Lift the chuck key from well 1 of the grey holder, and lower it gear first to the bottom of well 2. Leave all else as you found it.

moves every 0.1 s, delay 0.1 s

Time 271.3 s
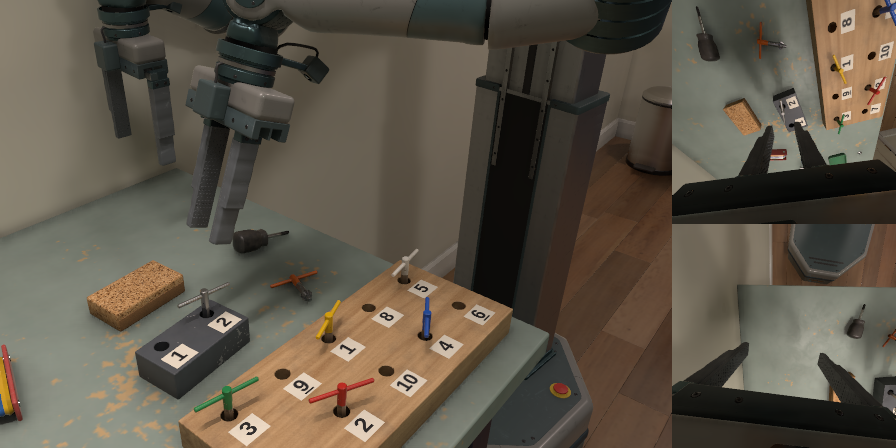C530 R424597479500600500568500427128e465556549 L462591405474594477567500425038e563522406

done
